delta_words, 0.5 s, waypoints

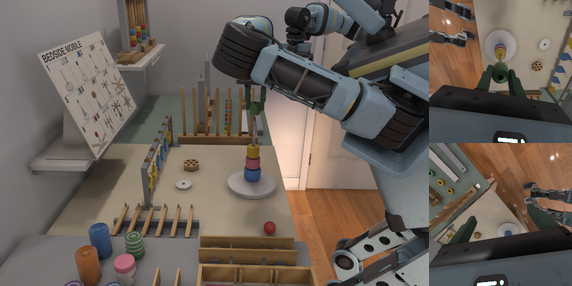R 296 330 1291, 0 100 0, 88 0 -47, 110. L 123 356 1006, 0 100 -1, -95 1 30, 33. Base. Camera 653, 0 43 90, 100 1 0

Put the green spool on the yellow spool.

R near 1 L right 1 down 30 away 4 tipaway 0 close 3 B500500500
